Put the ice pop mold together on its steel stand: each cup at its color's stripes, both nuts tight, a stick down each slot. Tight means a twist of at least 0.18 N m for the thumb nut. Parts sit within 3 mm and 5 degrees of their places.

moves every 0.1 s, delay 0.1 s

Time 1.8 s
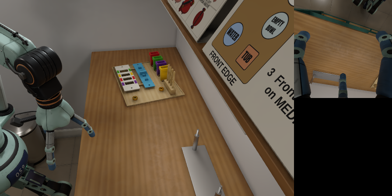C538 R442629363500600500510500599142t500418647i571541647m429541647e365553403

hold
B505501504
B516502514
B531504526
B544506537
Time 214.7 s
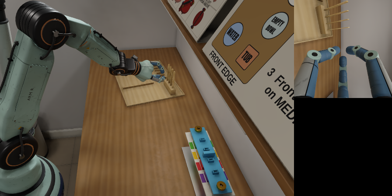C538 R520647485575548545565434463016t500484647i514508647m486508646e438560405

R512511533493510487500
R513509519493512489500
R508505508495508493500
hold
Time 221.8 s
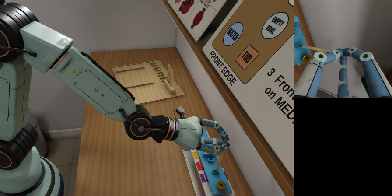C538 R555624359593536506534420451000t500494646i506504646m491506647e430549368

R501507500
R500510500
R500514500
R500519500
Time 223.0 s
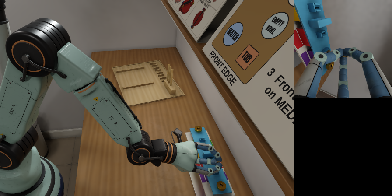C538 R555648359593536507534420451000t500494646i506504646m491506647e446556366

R500506500
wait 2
R500500500
hold
Rt500506496i492495495m508494495
Rt500502499i497498499m503498499
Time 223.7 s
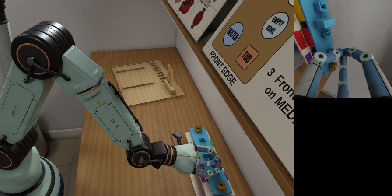C538 R555650359593536507534420450000t500494646i506504646m491506647e447557365

Rt500499500i501501500m499501500
Rt500497500i503502500m497502500
Rt500495500i504503500m496502500
Rt500492500i505503500m494503499
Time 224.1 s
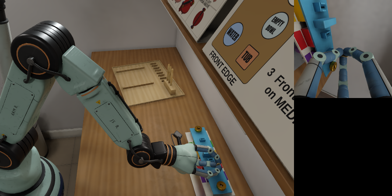C538 R555650359593536507534420450005t500491647i508505646m489507647e447557365

Rt500493500i505503500m496502500
Rm499500500
hold
hold
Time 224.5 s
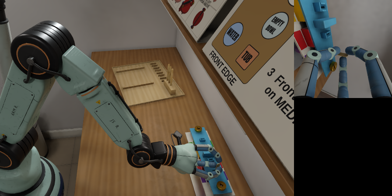C538 R555650359593536507534420450016t500484646i513508646m485509647e447557365

R498499500
R487495500
R477491501
R473491509500499500500
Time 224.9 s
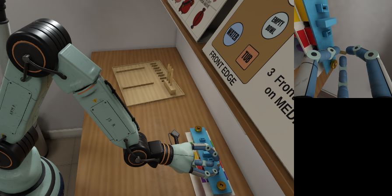C538 R552648359593536507534420450016t500484646i514508646m486508647e445556366

R474493521
R479496538500498500500
R485499553499498500500
R488501561499498500500
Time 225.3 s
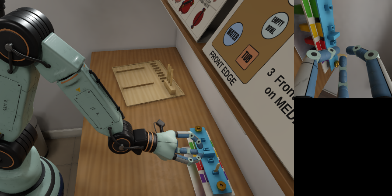C538 R541646375593536509535420452016t500484646i514508646m486508647e435551371

R488502563500497501500
R488501563500496500500
R488501563500496500500
R488502564500496500500
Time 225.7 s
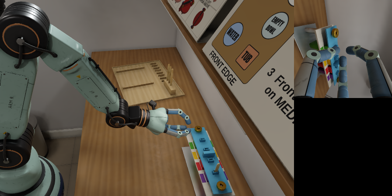C538 R536646403593536512537420454016t500484646i514508646m486508647e434551378

R488502564500496500500
R488502563500496501500
R488502563500495501500
R487502564500495500500
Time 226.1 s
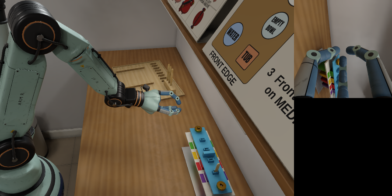C538 R530647431591537517540420456016t500484646i514508646m486508647e436553387

R488501564500496500500
R488501563500496500500
R488502563500496500500
R488502563500496500500
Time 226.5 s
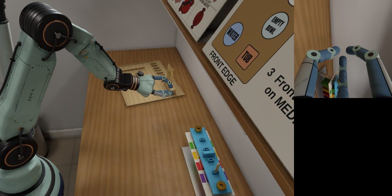C538 R525648460590537522543420459016t500484646i514508646m486508647e438558400

R488501563500496500500
R488501563500496500500
R489502562500496500500
R494503556500497500500
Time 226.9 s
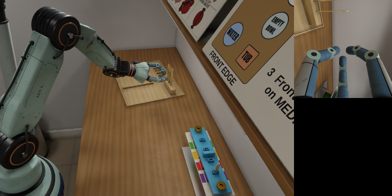C538 R520649488589537526545419461016t500484646i514508646m486508647e438565415

R500505548500498500500
R507506534500498500500
R512506519
R510504507
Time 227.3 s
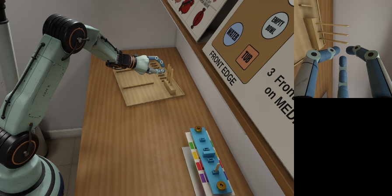C538 R523651503589537527546419462016t500484646i514508646m486508647e440574424

hold
hold
hold
R508502501
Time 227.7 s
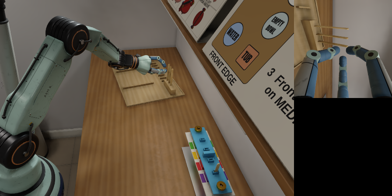C538 R524651504589537528546419462016t500484646i514508646m486508647e440574425

R515504504500501501500
R518506505
R517507505
R515506505501500500500
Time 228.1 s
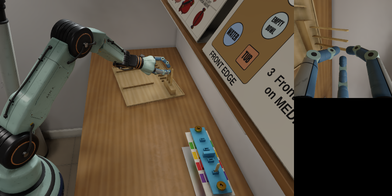C538 R531654506588538527546420462016t500484646i514508646m486508647e444579427

R513506504
R508503502
hold
hold
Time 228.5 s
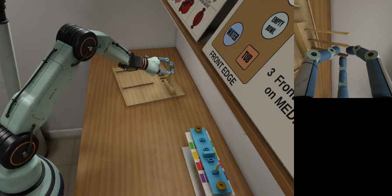C538 R534655507589538527546420461016t500484646i514508646m486508647e446581428

R500500500
Rt500505500i497498500m505497500
hold
Rt500505500i496498500m505497500
Rt500505500i496498500m505497499
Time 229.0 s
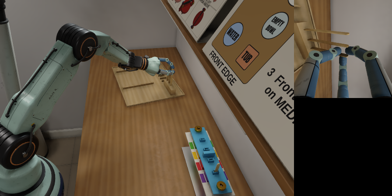C538 R534655507588538527546420461008t500488647i511507646m490506647e446581428

Rt500505500i496498500m505497499
Rt500501500i496498500m501500499
Rt500499500i495497500
Ri495497500
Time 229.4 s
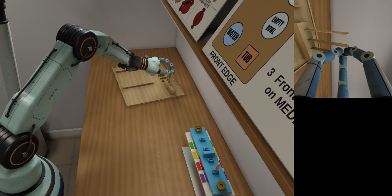C538 R534655507588538527546420461004t500490647i508505647m490506647e446581428

Rt500502499i498499499m503498499
Rt500506497i495498496m507496496
Rt500509496i491496494m511493494
Rt500509496i489495493m513493493
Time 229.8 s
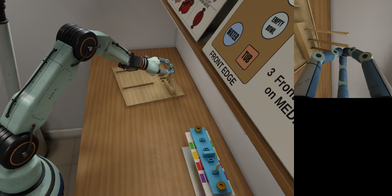C538 R534655507588538527546420461001t500492646i507503646m491505647e446581428

Rt500508496m512493493
hold
hold
R500488500
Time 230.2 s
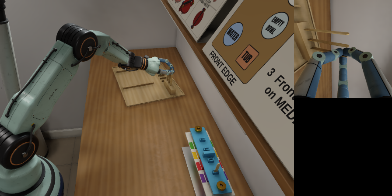C538 R534655507588538527546420461000t500492646i506503646m492505647e446581428

R500474499
R500464496
R501460490
R503464475500501500500
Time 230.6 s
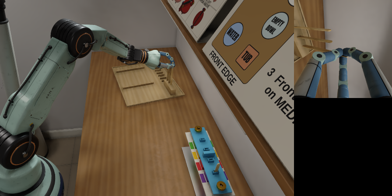C538 R534641505589538527546420461000t500492646i506503646m492505647e443574422

R505472461500502500500
R506477450500503500500
R507479444500503500500
R507480441500503500500
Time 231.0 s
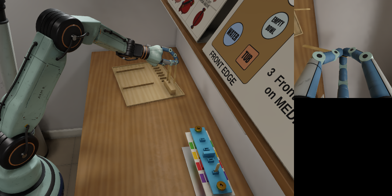C538 R537630484589537525544420460000t500493646i506503646m492505647e439562407

R507481441500503500500
R507482441500504500500
R507482440499504500500
R507482441499504500500
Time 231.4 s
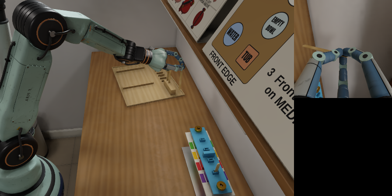C538 R539622458591537521542420458000t500493646i506503646m492505647e433553391

R507481440500504499500
R506482442500504499500
R507482441500504500500
R507482441500504500500
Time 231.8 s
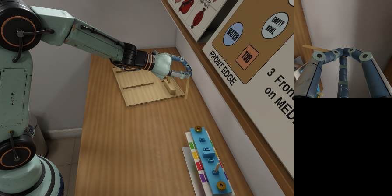C538 R542614431592536516539419456000t500493646i506503646m492505647e424547378

R507482441500504500500
R507483441500504500500
R507486441500504500500
R507498442500504500500
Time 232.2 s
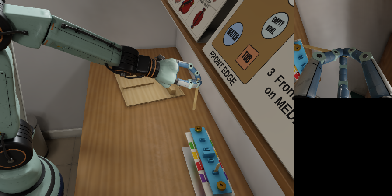C538 R545606405593536512537420453000t500493646i506503646m492505647e414545371

R507510442499504500500
R507521444499504499500
R507527446500503499500
R509527453500502500500i490496494m513494493
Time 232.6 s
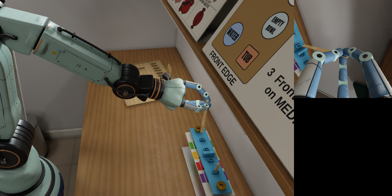C538 R547614380593535507534419452000t500493646i506503646m492505647e416545371

R511524464
R514520479500501500500
R515513492
R510506498
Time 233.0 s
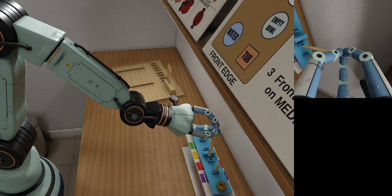C538 R552622370593536506534419452000t500493646i506503646m492506647e424547370

hold
hold
hold
R499502500501500500500
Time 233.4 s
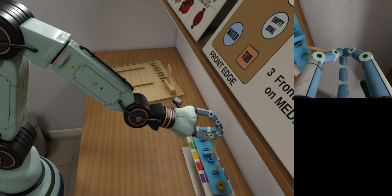C538 R554623370593535506534419452000t500493646i506503646m492506647e427548370

R499504500502500501500
R499505500
R500507500
R500510500
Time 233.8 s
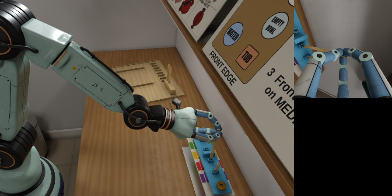C538 R554625370593536506534420450000t500493646i506503646m492506647e428548370

R500513500
R500519500
R500524500i490497495m512493493
R500527501
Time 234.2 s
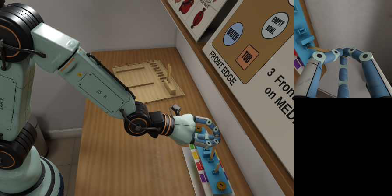C538 R554632370593536507534420450000t500493646i506503646m492506647e432549370

R500527501
R500526500
R499524500
R499519500
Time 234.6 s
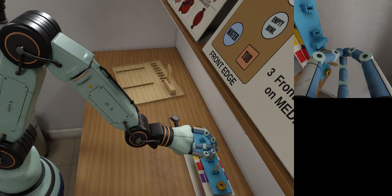C538 R554645370593536507534420450000t500493646i506503646m492506647e442554370

R500513500
R500507500
hold
hold
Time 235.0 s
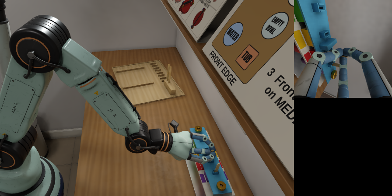C538 R554649370593536507534420450000t500493646i506503646m492506647e445555370

hold
Rt500504498i495498497m507496496
Rt500501500i499500500m501500500
Rt500498500i502501500m498501500
